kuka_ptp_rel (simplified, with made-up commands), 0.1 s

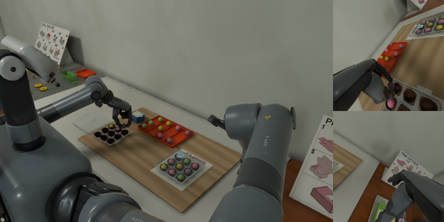R joints 55 118 -42 117 -82 61 -146, 481 -326 242, -1 0 -100, 99 -13 -1, 96, tips 17 -13 122, 29 106 123, 6 107 125, -18 107 121. L joints 3 59 3 121 65 -74 1, 526 341 68, -1 0 -100, -90 44 1, 7, tips 16 -29 123, 25 -63 125, 6 -44 71, -13 -40 63. Torso joints 536. Camera -87 -590 750, 60 63 -49, 72 -69 -1

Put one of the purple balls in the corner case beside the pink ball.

L: GRIP(4.0)
